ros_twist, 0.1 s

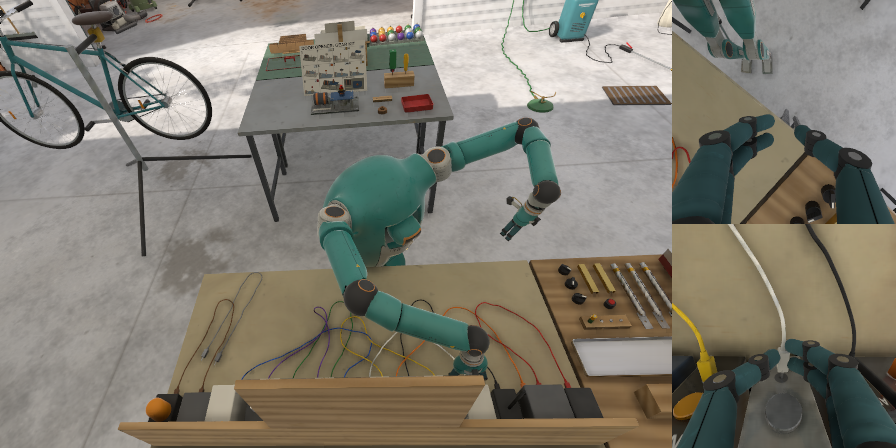R 615 -175 911, 11 1 -99, 50 86 7, 5, tips 0 -13 145, 12 9 146, -12 10 147. L 371 310 994, -22 -5 -98, -1 100 -5, 22, tips 0 20 146, 12 -18 147, -12 -19 146. Base. Camera 756 -613 2038, -59 33 -74, 57 81 -10

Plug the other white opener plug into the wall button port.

right_twist: {linear: {x: 0.015, y: -0.017, z: 0.001}, angular: {x: 0.00, y: 0.00, z: 0.00}}
right_gripper: {position: 0.000}
right_thumb: {thumb_x: 0.000, thumb_y: 0.000, thumb_z: 0.000}
right_index: {index_x: 0.000, index_y: 0.000, index_z: 0.000}
right_middle: {middle_x: 0.000, middle_y: 0.000, middle_z: 0.000}
left_twist: {linear: {x: 0.000, y: 0.000, z: 0.000}, angular: {x: 0.00, y: 0.00, z: 0.00}}
left_gripper: {position: 0.022}
left_thumb: {thumb_x: 0.000, thumb_y: 0.000, thumb_z: 0.000}
left_index: {index_x: 0.000, index_y: 0.000, index_z: 0.000}
left_middle: {middle_x: 0.000, middle_y: 0.000, middle_z: 0.000}
cmd_vel: {linear: {x: 0.000, y: 0.000}, angular: {z: 0.00}}
